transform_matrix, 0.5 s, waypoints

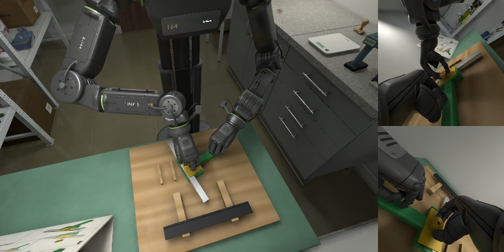R 465 -102 54, 0 0 -100, 99 12 0, 20, tips 10 21 104, 19 55 105, 5 53 105, -9 36 47, -18 36 43. L 444 -23 41, 20 -32 -93, -48 80 -37, 0, tips 18 -37 68, 15 -37 103, 5 -36 62, -9 -34 56, -19 -33 51. Base. Camera 745 -173 613, -60 15 -79, 26 96 -2
right matrix: -0.123 0.992 0.004 0.465 0.992 0.123 -0.001 -0.102 -0.002 0.004 -1.000 0.054; gripper: 0.020; thumb: 0.010 0.021 0.104; index: 0.019 0.055 0.105; middle: 0.005 0.053 0.105; ring: -0.009 0.036 0.047; little: -0.018 0.036 0.043
left matrix: -0.856 -0.478 0.195 0.444 -0.516 0.796 -0.316 -0.023 -0.004 -0.372 -0.928 0.041; gripper: 0.000; thumb: 0.018 -0.037 0.068; index: 0.015 -0.037 0.103; middle: 0.005 -0.036 0.062; ring: -0.009 -0.034 0.056; little: -0.019 -0.033 0.051
base: 0.000 0.000 0.000

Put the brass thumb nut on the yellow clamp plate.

right matrix: -0.421 0.907 -0.002 0.466 0.907 0.420 -0.010 -0.098 -0.008 -0.006 -1.000 0.052; gripper: 0.024; thumb: 0.010 0.019 0.104; index: 0.020 0.057 0.105; middle: 0.005 0.055 0.105; ring: -0.009 0.036 0.046
left matrix: -0.857 -0.481 0.184 0.443 -0.515 0.802 -0.302 -0.021 -0.003 -0.354 -0.935 0.027; thumb: 0.019 -0.037 0.067; index: 0.017 -0.028 0.098; middle: 0.006 -0.036 0.062; little: -0.018 -0.033 0.051
